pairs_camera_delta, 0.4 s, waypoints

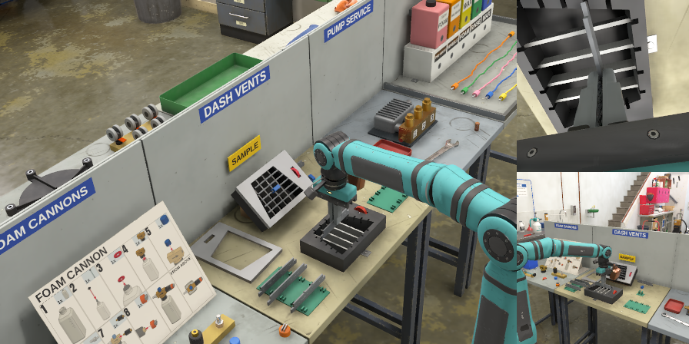R 210 129 1800, 8 82 57, -77 -31 55, 2. Camera 1234, -8 -81 -58

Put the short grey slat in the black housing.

position x=+0 y=+9 z=+7 rotation rx=+0.0 ry=-0.3 rz=-0.2 grip=-2
